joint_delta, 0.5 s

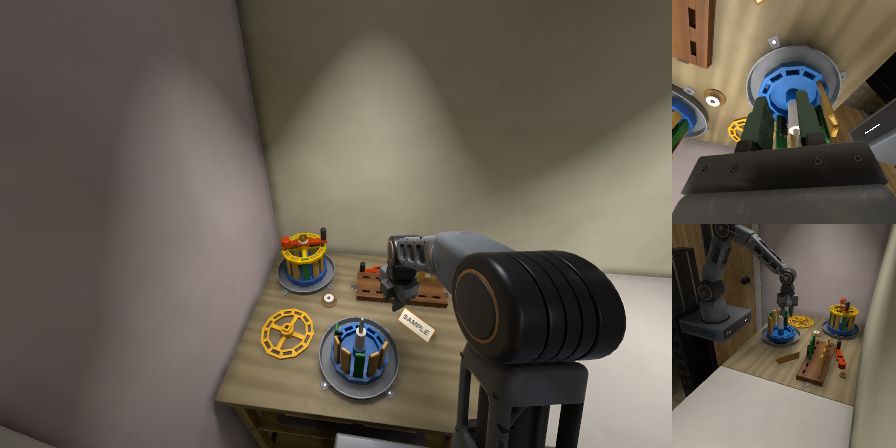R joints -10 18 112 0 50 -117, 465 69 201, 0 0 -100, -80 -59 0, 28. Torso joints 545. Base. Camera 27 177 769, 80 10 -59, 12 -99 0

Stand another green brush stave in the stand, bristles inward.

R540665274495558678500 B500500500
